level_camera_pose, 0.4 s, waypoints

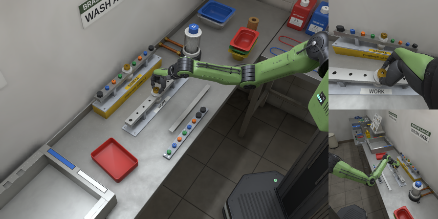R -21 1089 979, -23 96 -17, -59 0 81, 14, tips 9 27 124, 16 66 125, 7 45 63, -10 43 56. Base. Camera 1183, 1 79 62, 100 -1 0
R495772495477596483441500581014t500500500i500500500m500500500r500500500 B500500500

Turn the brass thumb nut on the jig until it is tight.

R495772495475595483443500582015t500498500i500501500 B499500499
